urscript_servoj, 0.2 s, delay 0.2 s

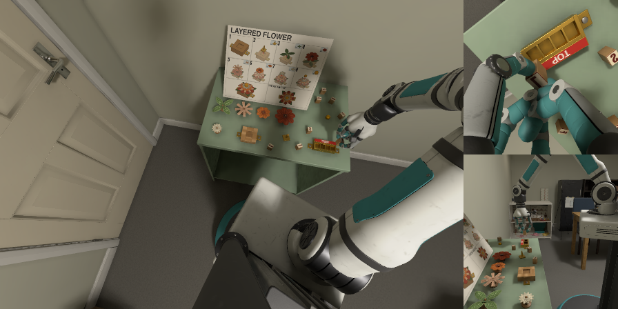R joints 3 28 113 8 46 -33, 518 4 82, -11 11 -99, 91 41 -6, 15, tips 0 -24 146, -20 7 93, 6 9 147, -7 9 147, 13 4 122. Torso joints 662. Base. Camera -10 216 782, 31 19 -93, 52 -85 0
servoj([0.0486, 0.4920, 1.9699, 0.1412, 0.8006, -0.5775])
rq_move(231)
set_thumb([0.000, -0.024, 0.146])
set_index([-0.020, 0.007, 0.093])
set_middle([0.006, 0.009, 0.147])
set_ring([-0.007, 0.009, 0.147])
set_little([0.013, 0.004, 0.122])
set_torso([0.662])
set_base([0.000, 0.000, 0.0000])

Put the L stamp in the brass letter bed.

servoj([0.0550, 0.5048, 1.9970, 0.1469, 0.7763, -0.4942])
rq_move(254)
set_thumb([0.000, -0.015, 0.142])
set_index([-0.020, 0.007, 0.094])
set_middle([0.002, 0.003, 0.143])
set_ring([-0.002, 0.003, 0.143])
set_little([0.014, 0.005, 0.120])
